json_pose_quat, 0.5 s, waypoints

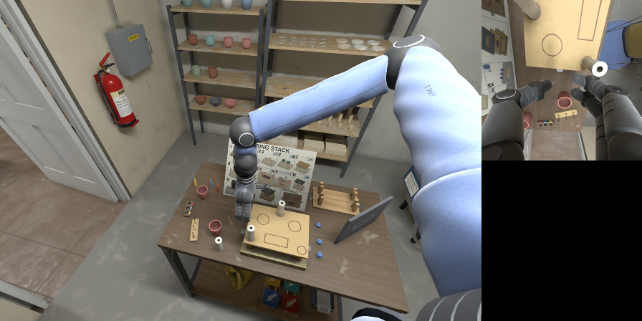R 602 -165 194, -2 -1 -100, -89 46 1, 36, tips 0 -30 176, 15 29 178, -15 28 178. Base. Camera 138 -27 911, 71 -18 -69, -25 -97 0
{"arm": {"position": [0.602, -0.165, 0.194], "rotation": [0.011, 0.522, -0.853, 0.001], "gripper": 0.036, "thumb": [0.000, -0.030, 0.176], "index": [0.015, 0.029, 0.178], "middle": [-0.015, 0.028, 0.178]}, "base": [0.000, 0.000, 0.000]}

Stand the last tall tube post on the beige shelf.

{"arm": {"position": [0.564, -0.042, 0.119], "rotation": [0.005, 0.455, -0.890, 0.001]}}
